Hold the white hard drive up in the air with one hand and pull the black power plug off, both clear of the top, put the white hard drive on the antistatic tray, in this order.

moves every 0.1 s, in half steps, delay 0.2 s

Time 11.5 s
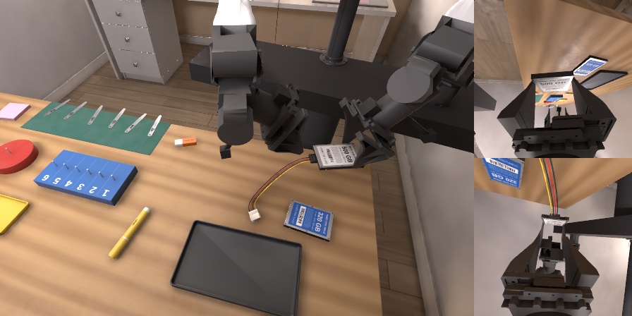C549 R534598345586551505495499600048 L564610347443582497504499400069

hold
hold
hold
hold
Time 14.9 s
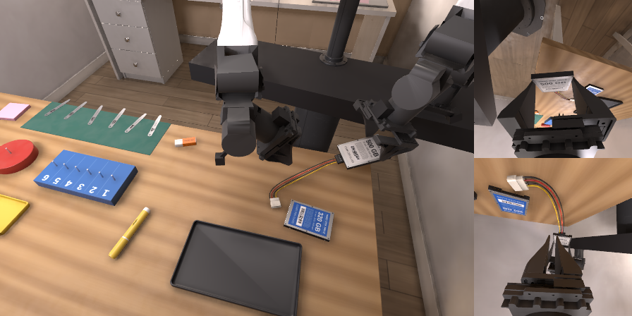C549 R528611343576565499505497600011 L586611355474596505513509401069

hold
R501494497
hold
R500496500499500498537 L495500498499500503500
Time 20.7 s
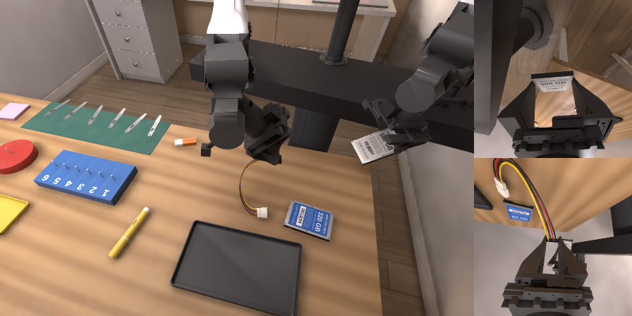C549 R523609343571570498507496600023 L592610358482598509515512402069

R522506500498496505500
R540522503499494507500
R558534509499492507500
R565544512499492509500
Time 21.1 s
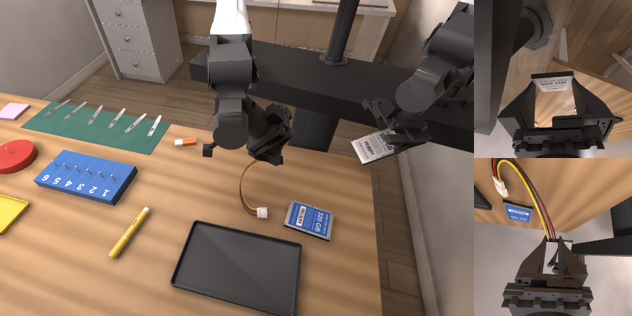C549 R525610343570572499505496600023 L592610358482598509516512402069

R570552513500490511500
R572558514500490511500
R564562513499492509500
R550562512500494506500
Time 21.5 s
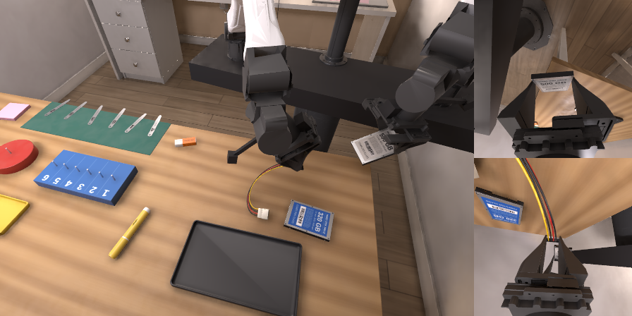C549 R540619345565576503498498600023 L592610358482598509516512402069

R532556509500496504500
R513546506501498502518
R504530505
hold
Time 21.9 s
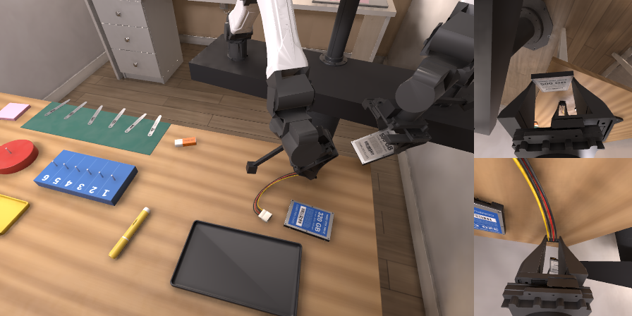C549 R547629346563578504496499600025 L592610358482598509516512402069

hold
R499506503501500502508
hold
R497502503 L489494489497498503500
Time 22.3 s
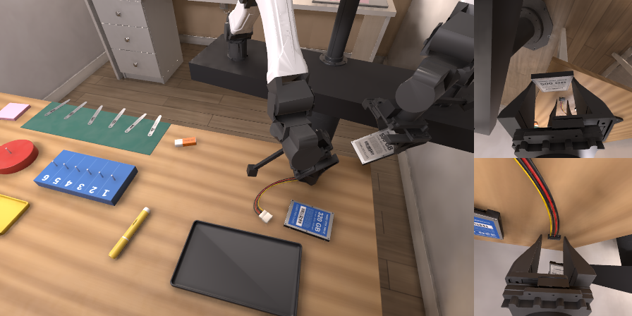C549 R547630346563578504495499600049 L592610358482598509516512402069

R494474502 L469496472494492507500
R490440506503502501500 L446500451489484509500
R474412521500506500500 L423502432486476512500
R454404540498512501500 L408500423486470512500
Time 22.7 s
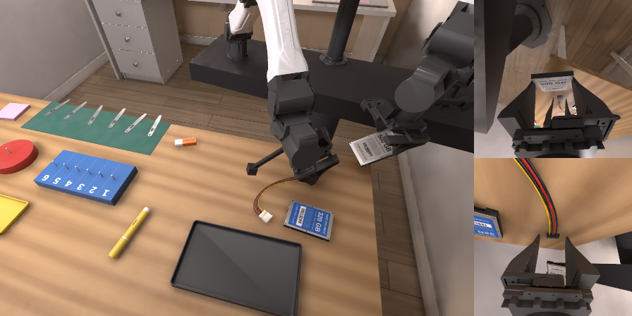C549 R546628347562578505496497600049 L589610355480598506518510402069

R436414556498516501500 L400498418484468513500
R430432563498518501500 L395496415484466513500
R438454566500516500500 L394494414484466515500
R450468563504514500500 L390494411483466516500
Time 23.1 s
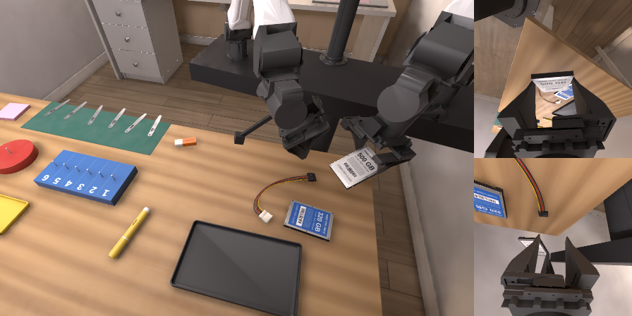C549 R536609356563578497505499600049 L569610339472596490540502408069

R471484540 L393494412483466516500
R488492518 L394494414484466515500
L397496412484466513500
L399502411484466513500
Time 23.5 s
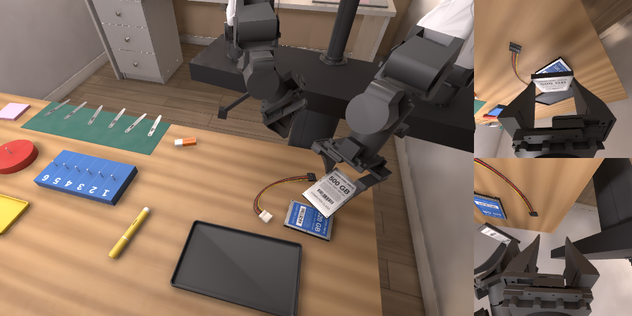C549 R529605364562578495511497599049 L552610324469592475558498419069

L399510409484466513500
L400518413484466513500
L406526417486468512500
L414532427486472512500
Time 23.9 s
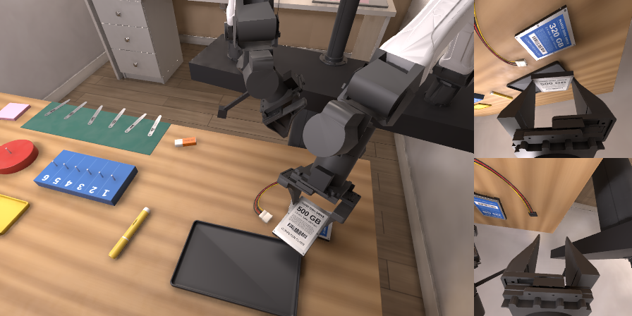C549 R529605365562578495511497599049 L533612308470586460576496435069

L430530440487478510500
L447524455490484508500
L465510471493490505500
L481498486495494504500
